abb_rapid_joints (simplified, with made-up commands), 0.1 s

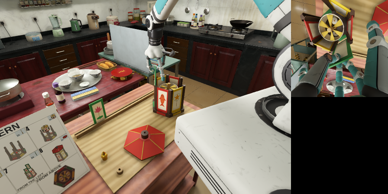R joints -2 45 85 -4 45 -65, 693 14 267, 8 -4 -100, 35 94 -1, 4, tips 0 -9 147, 100 -32 139, 7 9 147, -6 8 148, -105 -34 136. Torso joints 863. Base. Camera -47 360 642, 77 -29 -56, -38 -93 -3
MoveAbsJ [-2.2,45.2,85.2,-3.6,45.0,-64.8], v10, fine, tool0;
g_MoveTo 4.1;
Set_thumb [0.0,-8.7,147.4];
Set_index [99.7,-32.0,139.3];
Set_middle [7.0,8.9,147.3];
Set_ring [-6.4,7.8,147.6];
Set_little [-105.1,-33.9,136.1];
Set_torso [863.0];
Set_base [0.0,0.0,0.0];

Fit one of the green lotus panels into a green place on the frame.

MoveAbsJ [-2.3,49.2,84.7,-3.8,41.3,-64.4], v300, fine, tool0;
g_MoveTo 0.0;
Set_thumb [0.0,-2.4,143.9];
Set_index [99.8,-32.0,139.2];
Set_middle [4.8,5.8,145.2];
Set_ring [-2.6,2.0,143.9];
Set_little [-105.0,-33.8,136.2];
Set_base [0.1,0.0,0.0];
